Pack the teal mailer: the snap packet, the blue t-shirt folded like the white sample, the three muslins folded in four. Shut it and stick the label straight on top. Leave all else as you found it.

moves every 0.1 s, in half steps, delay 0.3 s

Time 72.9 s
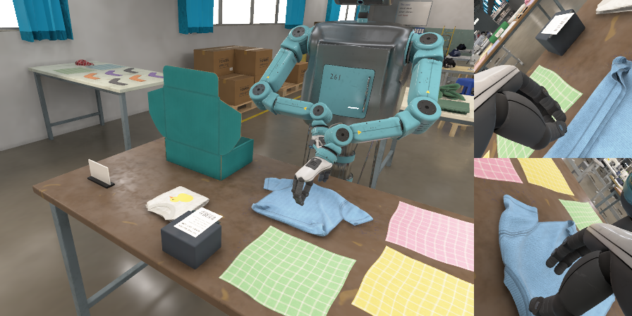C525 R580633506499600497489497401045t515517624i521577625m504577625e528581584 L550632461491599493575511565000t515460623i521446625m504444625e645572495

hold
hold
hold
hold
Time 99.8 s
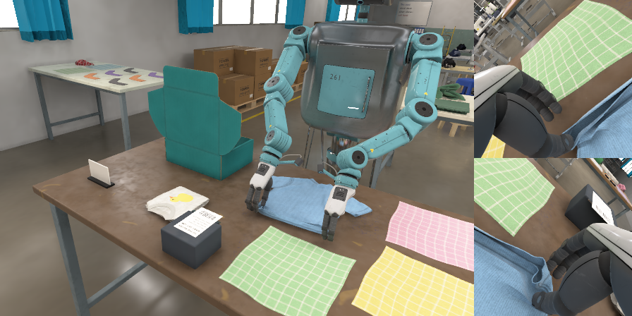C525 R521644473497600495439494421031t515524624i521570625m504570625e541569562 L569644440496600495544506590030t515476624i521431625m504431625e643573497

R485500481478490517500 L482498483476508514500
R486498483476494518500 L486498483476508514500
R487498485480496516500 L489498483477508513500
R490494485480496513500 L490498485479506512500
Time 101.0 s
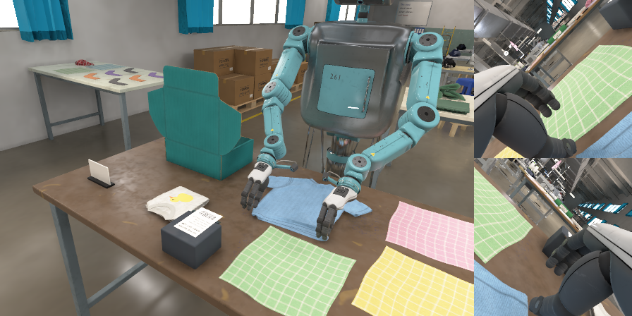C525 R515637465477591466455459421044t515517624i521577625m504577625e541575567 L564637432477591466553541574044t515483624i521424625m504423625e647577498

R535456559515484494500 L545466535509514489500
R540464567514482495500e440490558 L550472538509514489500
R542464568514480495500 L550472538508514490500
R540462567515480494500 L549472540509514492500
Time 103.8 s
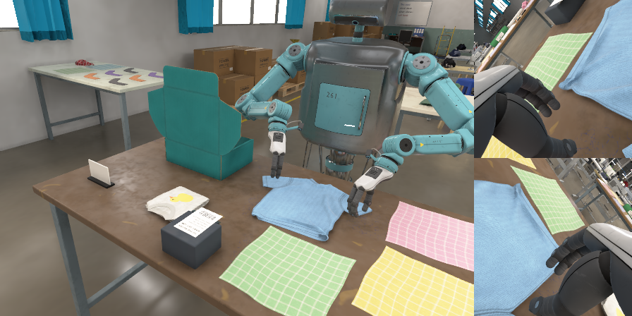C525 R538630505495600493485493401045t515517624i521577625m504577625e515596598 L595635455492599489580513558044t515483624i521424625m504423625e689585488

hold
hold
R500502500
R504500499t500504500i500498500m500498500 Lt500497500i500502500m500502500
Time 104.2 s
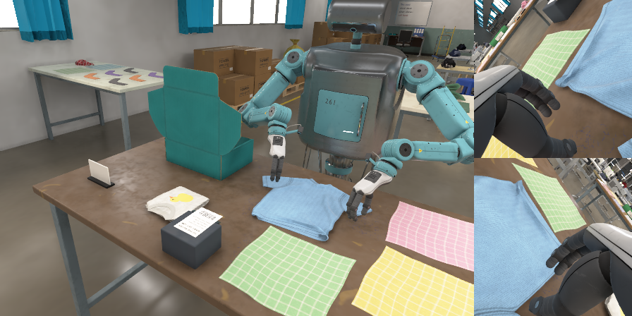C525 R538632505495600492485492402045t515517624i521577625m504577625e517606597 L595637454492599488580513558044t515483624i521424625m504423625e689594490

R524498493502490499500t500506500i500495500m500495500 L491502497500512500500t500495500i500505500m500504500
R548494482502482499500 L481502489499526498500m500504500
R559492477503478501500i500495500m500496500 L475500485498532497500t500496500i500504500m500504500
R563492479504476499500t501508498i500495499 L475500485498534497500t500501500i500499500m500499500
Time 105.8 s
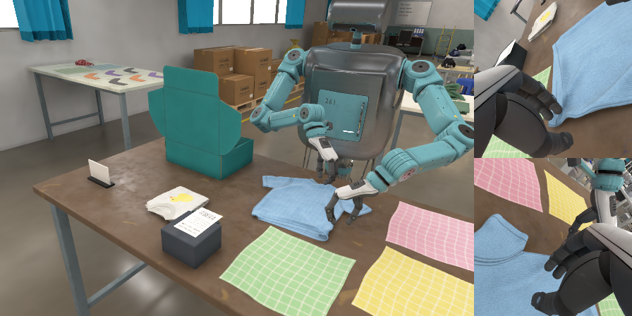C525 R578627491499600498536498407032t515523624i521570625m504570625e530602572 L579637446491599492599508487028t515474624i521432625m504429625e669586480

R558512475502480499500e532482466 L478502493499522498500
R555532470500482500500e524474467 L482506498
R552544467499484498500e521470467 L484508501
R551546465499484498500e526466463 L482508502
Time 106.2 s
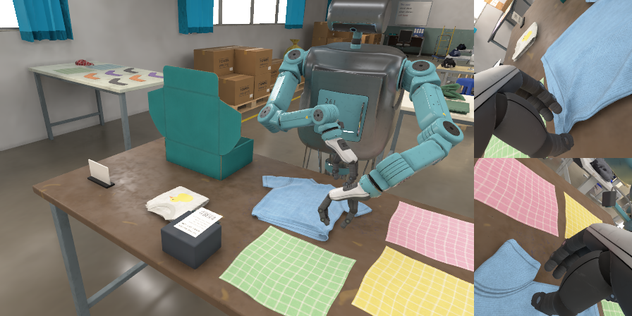C525 R592625486500600500551500414032t515523624i521570625m504570625e538599563 L574637443490599493593506464029t515475624i521431625m504431625e655584480

R551546465499484498500e535466462 L482508502
R550544466499486498500e541466465 L484508501
R531528479500492500500e530478477 L488506501
R510510490498496501500 L496502501
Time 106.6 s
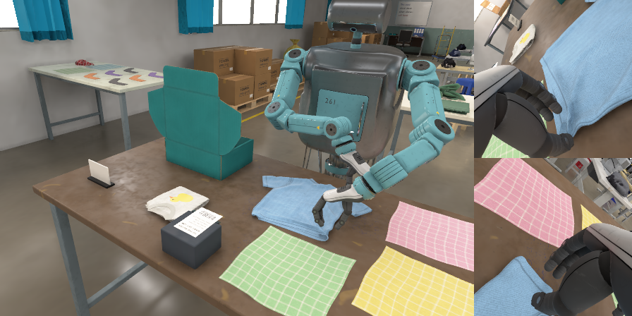C525 R603635479500600501562501421032t515523624i521570625m504570625e543592556 L570639444490599493593506463029t515475624i521431625m504431625e649583481

hold
hold
R500520507e495502503 L499520503
R499536513e491502504 L499536506
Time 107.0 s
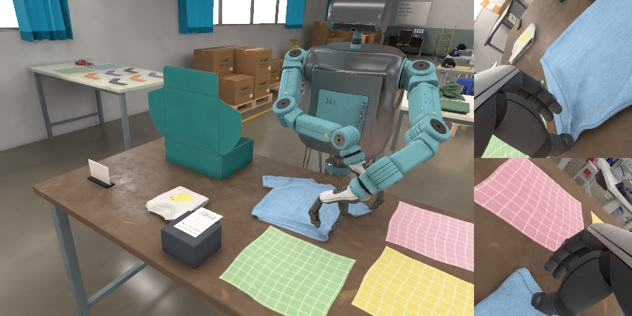C525 R609639475500600500566500425032t515523624i521570625m504570625e550587550 L568640444490599493593506463029t515475624i521431625m504431625e646583481

R497534509e492500503 L498532504
R499518503e497498499 L498518501
R500512500e501494497 L500512500
R502510499e501494497 L501512502
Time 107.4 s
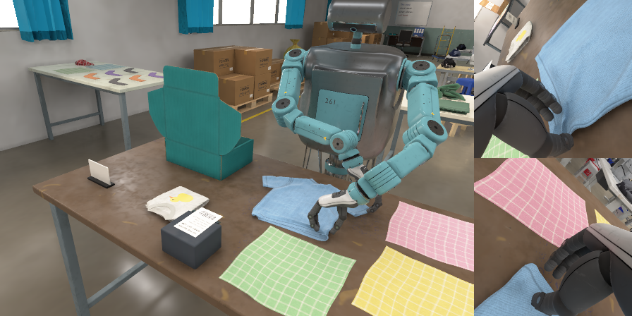C525 R608644477500600500566500425032t515523624i521570625m504570625e549588551 L568644445491599493593506463029t515475624i521431625m504431625e645584482

R500506500e501496497
L500508500
Rt500501500
hold
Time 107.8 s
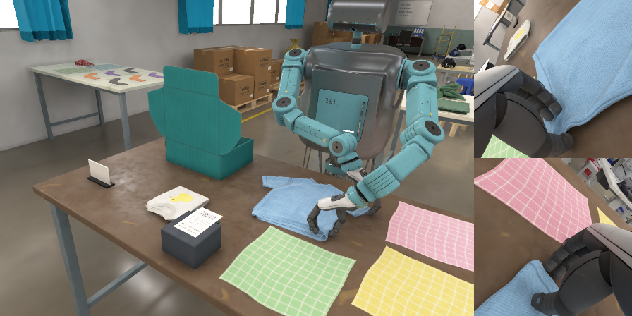C525 R608646477500600500566500425033t515522624i521570625m504570625e548587550 L568646445490599493593506463030t515476624i521431625m504431625e644584483

Rt500503500i500498500m500498500 Lt500498500i500502500m500502500
R498506501t501504500m500499500 L498508501i500501500m500501500
R497504502t501510498i500494499m500497499 L497508502t500493499i500504499m500502500
R495506503t502516496i500491498m500495499 L495508503t501488497i500507498m500503499
R495506503t501515496i500491498
R496502505m500496499 L497506502t502487497i500507499m500504499
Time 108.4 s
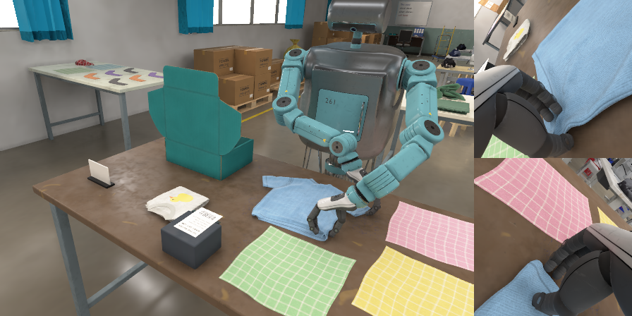C525 R608646477500600500566500425030t515524624i521569625m504569625e548586550 L568646445491599492593506463029t515476624i521432625m504432625e643584483

R496502505t500506499i500496499m500497499 L497504502
Ri500497500m500497500 L497502502i500504499
R498500504t500503500m500497500 L497502502t500496499i500504499m500503499
R496500505t500503499i500497499m500497500 L497502502t500497500m500503500
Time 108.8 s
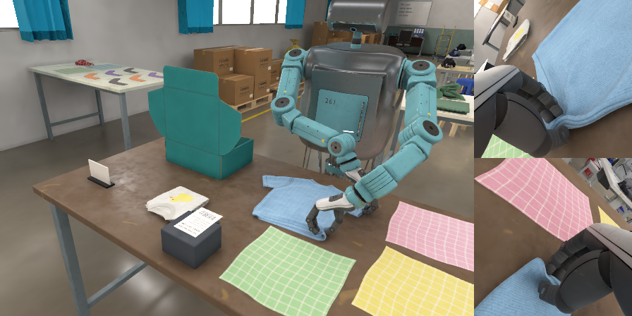C525 R607647478500600500566500425008t516539621i521560623m504564624e547587551 L566647445490599493593506463012t516464621i521439623m504435624e642584484

Rt500504499i500496499m500497500 L497502502t499501501i500500501m500501500
R497500502i500495499m500497500 L496502501t499505502i500498501m500499501
R497500502t500504499 L494502502t499503501i500499501m500500501
R497500502t500505499m500497499 Lt500500501i500500501m500501501
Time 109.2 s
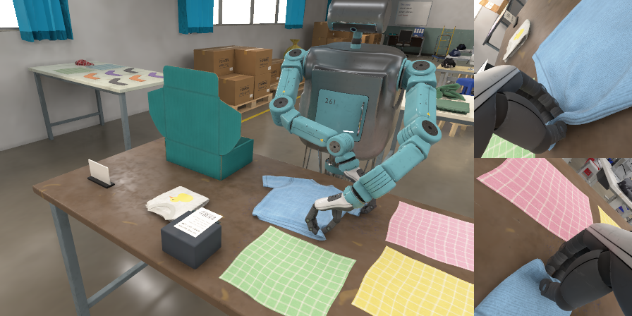C525 R607647479500600500566500425003t516542621i521558623m504561624e546587552 L566647446490599493593506463003t517459621i521442623m504439623e642584484

Ri499495499 Lt500496499i500501500m500502500
Ri499494498 Lt500494499i500503500m500503500
Rt501506498m500497500 Lt501493498i500504499m500504499
Lt501492498i500505499
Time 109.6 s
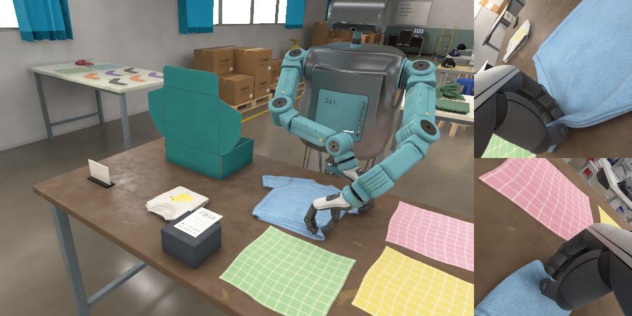C525 R606647479500600500566500425001t516542621i521557624m504558624e545587552 L565647446490599493593506463006t516462622i521443623m504439624e641584484

Lt501492497i500506498m500504499
R500502500t501507498i500493498
Lt500491497
Li499506498
R498486501499500498500t501508497i500492497m500497499 L503500501m500502499
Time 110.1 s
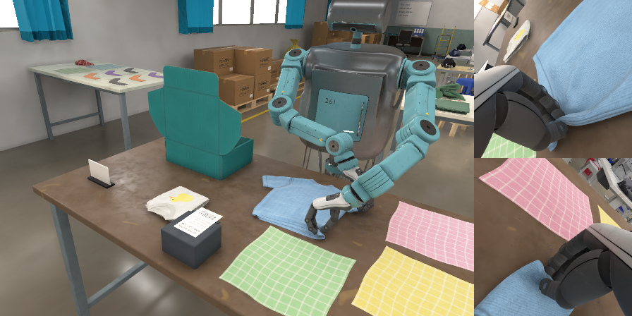C525 R606647480500600500566500425000t516542621i521557624m504556624e545587552 L564647446490599493593506463001t516460622i521444624m504443624e640584484

R495466503498498497500 L501494502499502498500i499507498
R487452506498496497500 L498488501
R481450511498496497500 L494484502t500496499i500504499m500501500
R477452516498496497500 L492484503497500499500t500499500i500502500m500500501
R471454517498496497500 L492484506
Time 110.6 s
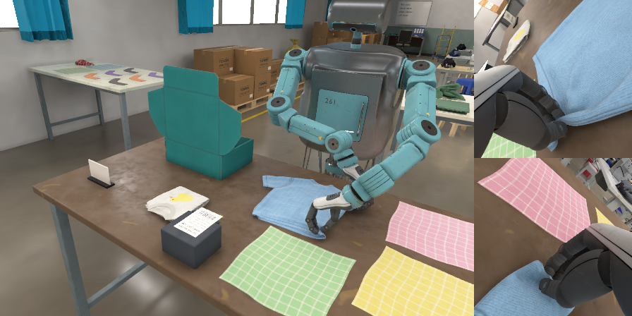C525 R606643480501600499566498425000t516542622i522557624m504555624e543587552 L565646446491599493593506463000t516459622i521444624m504444624e641584484

R464460522498496497500 L490486507499500498500t500498499
R459466525498496497500 L488488508t500497499i500503499
R456472527498496497500e447486526 L487490509499502498500m500501499
R454478529498496497500 L487490509
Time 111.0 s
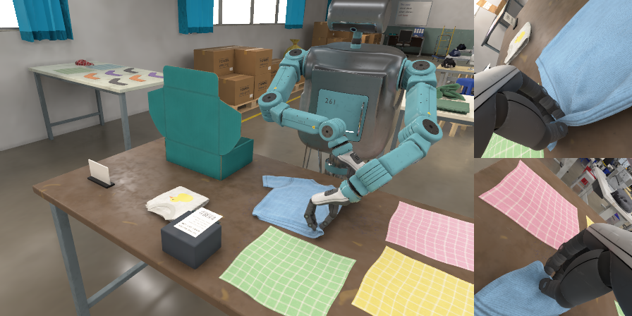C525 R601633483503600497569495427000t516542622i522557624m504555624e534584554 L563643447491599491592505462001t516461623i521444625m504444625e642583483

R453484530498496497500 L486492507
R451492531498496497500 L486494507497500499500
R451500531498496497500 L487498509
R451506528498496497500 L487500509
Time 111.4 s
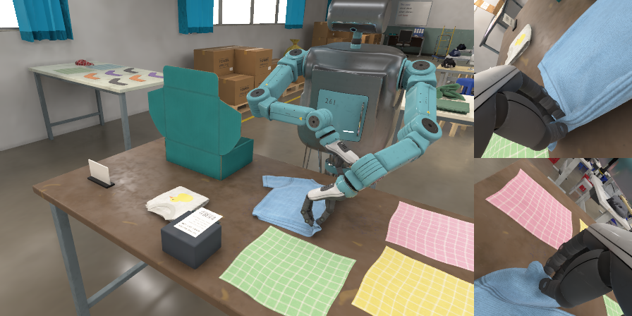C525 R592627488506600495570492429000t516542622i522557624m504555624e523581560 L561641448492599491592504461001t516461623i521445625m504444624e641583483

R453514527498496497500 L487502509499502498500
R456520527498496497500 L488502508
R459528525498496497500 L488504508
R464534522498496497500 L490508507499500498500
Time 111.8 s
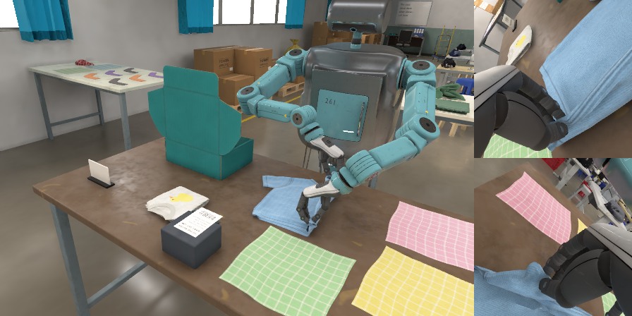C525 R582626495508599493572489432000t516542622i522557624m504555624e514582569 L558640450493599489592503461001t516461623i521445625m504444624e639582484

R471540517499496498500 L493510504
R477542516497496499500 L492510503497500499500
R483546511496496498500 L495512503
R487550506498496497500 L497514502499502498500
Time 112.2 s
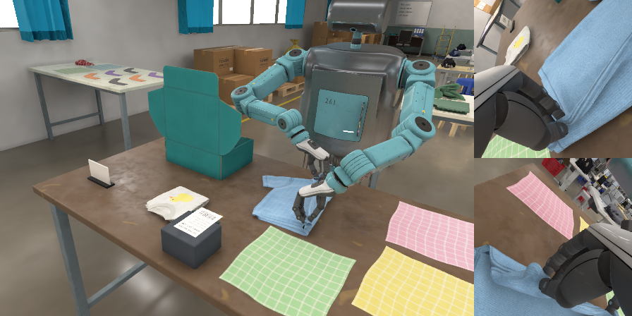C525 R573632500511599491574486434000t517542622i522557624m504555624e509585578 L556641452494599489592501461001t516461623i521445625m504444624e637582485

R493536504 L498510501
R498516501 L500504500
hold
hold
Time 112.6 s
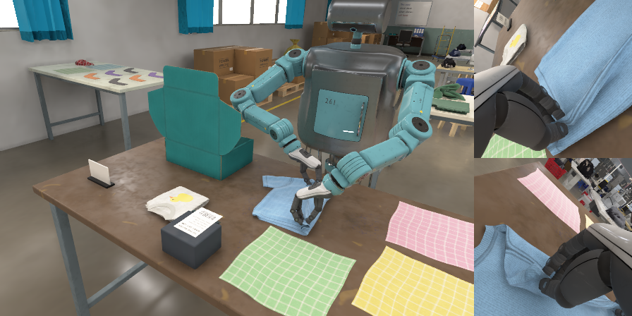C525 R569641502513599490576483437000t517542622i522557624m504555624e509589583 L555643452494599488592500460001t516461623i521445625m504444624e635583486

hold
R498502501 L492502503
R497504502 L486502505
R497504502499500498500t500502499i499496498m500502500 L488502503t500501500i500499500m500497501
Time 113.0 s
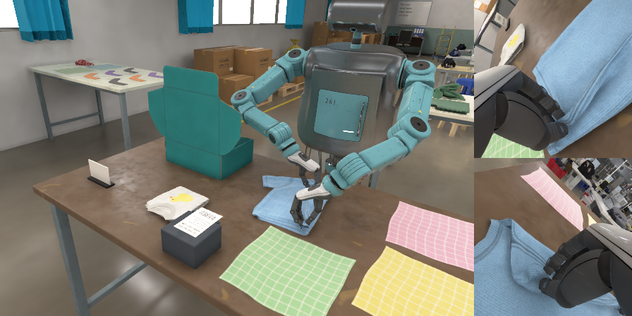C525 R569643503513599490576483437000t517542622i522557624m504555624e509590583 L555644452495599488592500460001t516461623i521445625m504444624e634583486

Rt499492502i499504500m500508501 Lt500508501i500493501m500492501
Rt499485503i500510501m500511501 Lt500512501i500489501m500489501
Rt499484502i500511501m500510501 Lt500511501i500490500
Rt499490501i500507501 Li500494500
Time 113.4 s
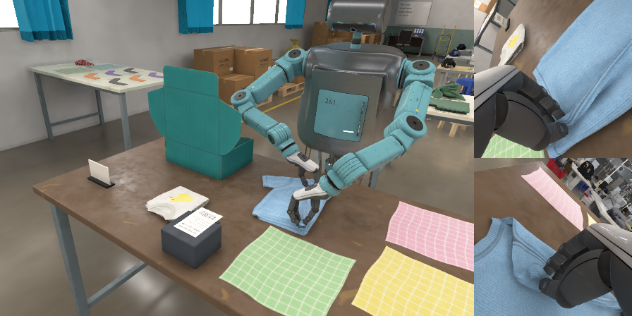C525 R568644503514598489576482437000t516542622i521557624m504556624e509590584 L553644453495599488592500460003t516461623i521444625m504443624e632582487

hold
hold
R498500501501500502500e496492498 L498500501
R490500507503504505500 L490500507498496501500
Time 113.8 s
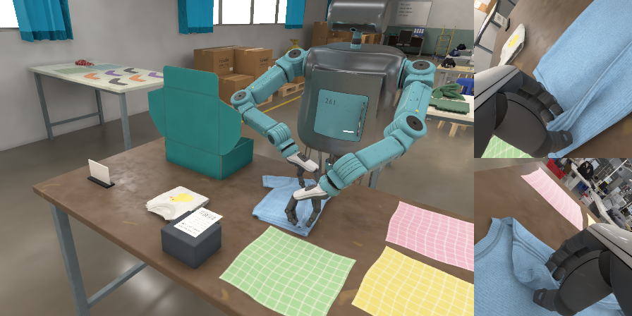C525 R568644503514598489576482437026t515527624i521567625m504567625e509590584 L552644453495599488592500460024t515473624i521433625m504433625e632582487

R477500513506506508500 L479500512498492501500
R472500516507506507500 L475500512498490501500
R472500516507506507500 L473498514498490501500
R474500518508508509500 L473500514497490502500
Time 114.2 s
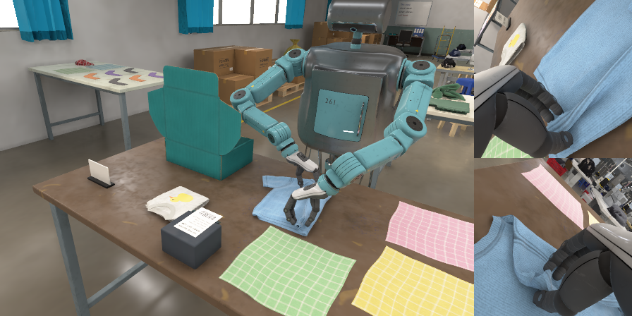C525 R567644504511599490575485435027t515526624i521567625m504568625e508589584 L551644454494599487592500462025t515473624i521433625m504433625e632582487

R472500516508508509500 L475502512497492502500
R472500516508506509500 L475500512498492501500e488494503
R472496516508508509500 L477496513497490499500e491492501
R473478506506514506500 L489476512500488500500e512494489
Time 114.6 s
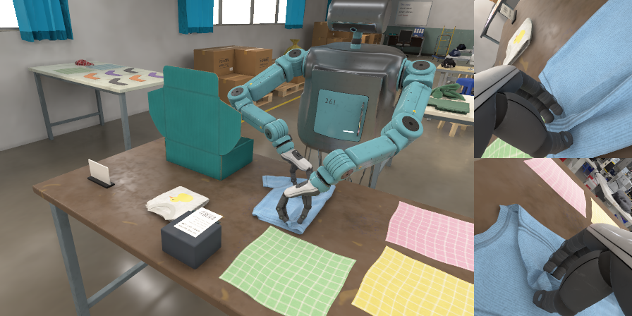C525 R561644508505600496572493431027t515526624i521567625m504568625e506587586 L546644456494599485595500468025t515473624i521433625m504433625e630583489

R474456494501520502500 L500456514504484499500
R475446488500522500500 L509446513504484499500
R474448486500522500500t500498500i500502500m500502500 L513446515504484499500t500503500i500497500m500497500
R470464481501518502500 L533456521506488498500
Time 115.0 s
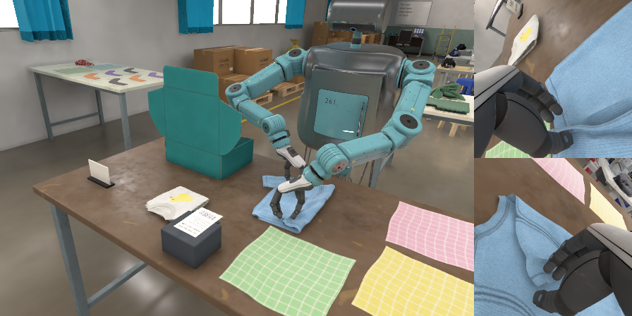C525 R555641510500600500566500425027t515526624i521567625m504568625e503584588 L542641459496599484597500476025t515473624i521433625m504433625e629582489

R466478475499514503500 L557466527506494498500t500503500
R464486469499510503500 L571474529507496500500
R463488467498510504500 L572474531507496500500
R463490470497510502500 L573474533509496499500
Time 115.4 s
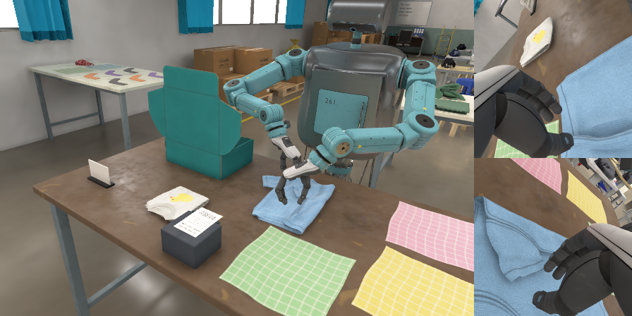C525 R548632506500600500555500416030t515525624i521569626m504569625e501579589 L547631463498599487599500486030t515475624i521431625m504430625e638580483

R463490470497510502500 L572472531508496497500
R464488469498510504500e502484484 L570472532508496497500e573488489
R463488467499510503500 L570474532509498499500e572486492
R461488468499510503500 L572474531507498500500
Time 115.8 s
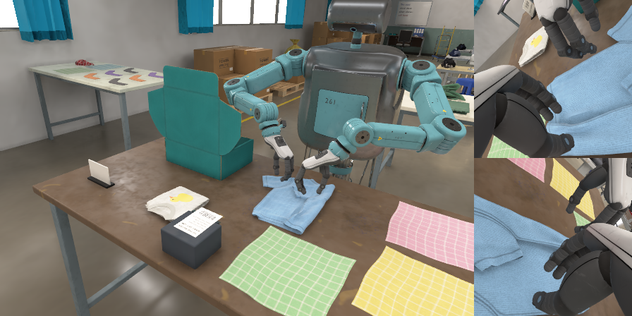C525 R540629500498600499548500412030t515524624i521569626m504570625e501578587 L563625470498600492599501489031t515476624i521430625m504430625e656581479

R463488470498510504500 L572474531507496500500
R464488469498510504500 L570472532508496497500
R467490472498510504500 L565474528508496497500
R478494481 L541484518
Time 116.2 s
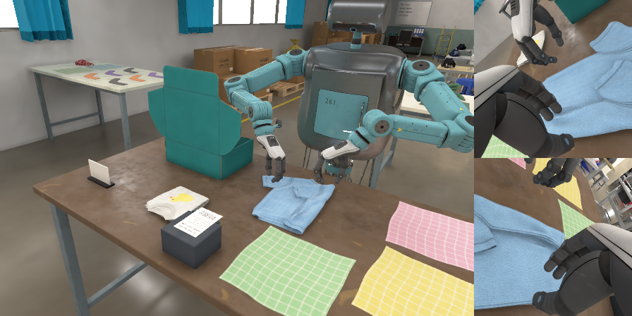C525 R532627493496600498542500409030t515524624i521569626m504570625e501575584 L578619477499600496600501492031t515476624i521430625m504430625e672579477

hold
R499500498500502500500
hold
R501500502500500500500
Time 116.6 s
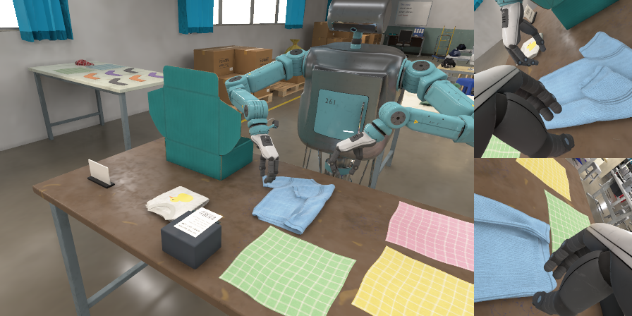C525 R527625488494600498537500407030t515524624i521569626m504570625e502574581 L589615482500600500600500494031t515476624i521430625m504430625e684576478

R503500505 L497500499
R516500528501496497500 L488506493496502501500
R533500552502494496500 L477512487493504500500
R541500564503492493500 L470516484491506501500
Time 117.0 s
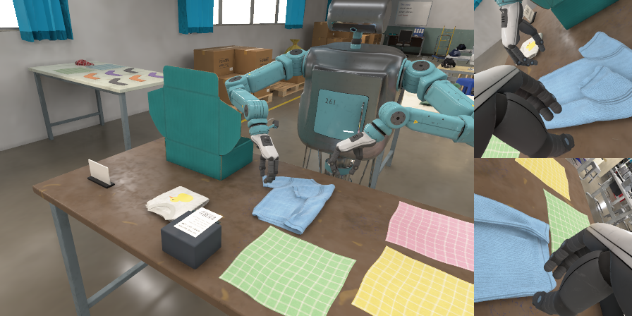C525 R527625488494600498536500407030t515524624i521569626m504570625e502574581 L589615482500600500600500494031t515476624i521430625m504430625e684576478

R544500565503492493500 L468516485491506501500
R544500565503492493500e484498540 L470516484489504502500
R540500562504492495500t500499500i500501500 L467516484489504502500t500499500
R519506550502492496500 L451518488491504501500i500501500m500501500
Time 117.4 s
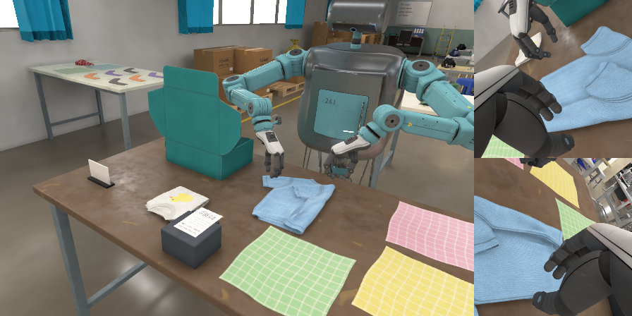C525 R534625499497600498540500408030t515524624i521569626m504570625e500575587 L584618479499600495600500491031t515476624i521430625m504430625e680577478

R497514536501490497500 L432520493494504502500
R487516528501490497500 L425522496494504502500
R486516526499490498500 L425524496494504502500
R487516528499490498500 L425522496492504503500
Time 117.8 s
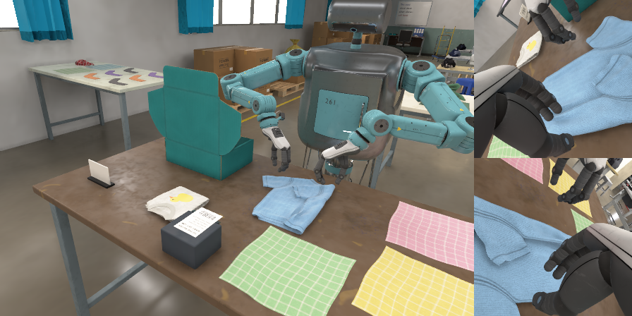C525 R540626510500600499546500411031t515524624i521570626m504570625e497575595 L575621476498599489599500488030t515476624i521431625m504430625e672579477

R487516528499490498500 L425522496492504503500
R485514527499490498500 L426522497492504503500
R487514528499490498500 L425522496492504503500e430498518
R487516528497492499500 L425522496492504503500e428494522
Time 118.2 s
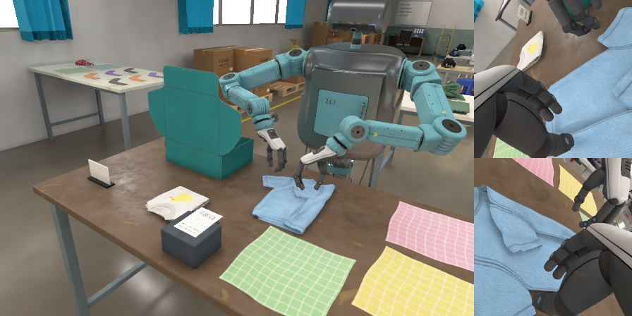C525 R537629516501600499552498415031t515524624i521570626m504570625e495575602 L558626475497599484599501484029t515476624i521431625m504431625e657582479

R487516528499492498500 L425522496495504503500
R486516526499490498500 L425522496495504503500
R486516526500490500500 L427524496494504502500
R491518516 L441524502494502502500
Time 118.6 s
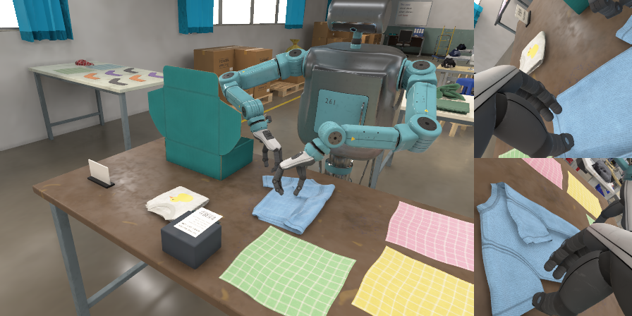C525 R534632522502600497558497418031t515524624i521570626m504570625e495575608 L542631474495598480598501481029t515476624i521431625m504431625e641582483

R497522507 L457522508
R501524502 L465522509
R502522499 L467522508
R499514498 L477514506
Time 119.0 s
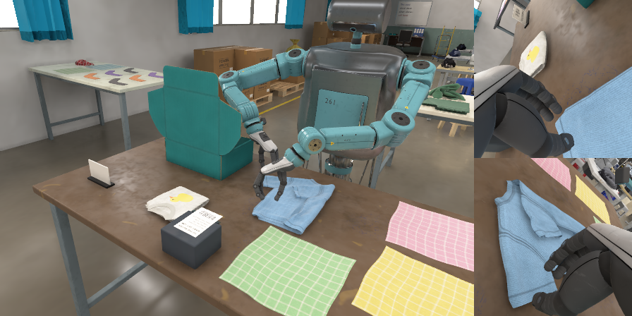C525 R532636526503600497562496421031t515524624i521570626m504570625e494575613 L528636474494597477598502479029t515476624i521431625m504431625e625581491

hold
hold
hold
R498518504 L498520504502500503500e500500500
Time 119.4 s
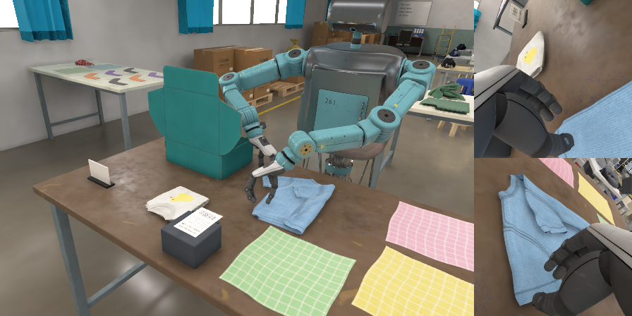C525 R532640526503600497562496421031t515524624i521570626m504570625e495577612 L523639475493597477598502479029t515476624i521431625m504431625e617581498

R496534508 L496538508502502506500e494504506
R497532507 L496532505e494504509
R499520503 L498518501e494502509
R500514500 L500512500e494500506
